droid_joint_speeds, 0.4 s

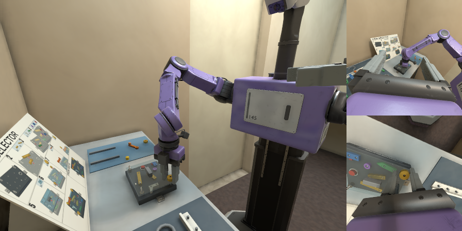R joints 122 27 44 95 -40 -72 49, 525 -149 46, -1 0 -100, -34 94 0, 31. L joints 151 84 54 126 -11 -37 140, 446 145 402, 39 -92 -9, -92 -39 -3, 94. Torso joints 714. Base. Camera 822 230 429, -61 -73 -31, -76 65 -2

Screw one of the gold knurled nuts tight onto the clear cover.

[-0.30, 0.20, 0.39, -0.01, -0.22, -0.31, -1.74, 0.67, -0.01, 0.00, 0.00, 0.01, 0.00, 0.01, -0.01, 0.00, 0.004, 0.000, 0.000, 0.000]
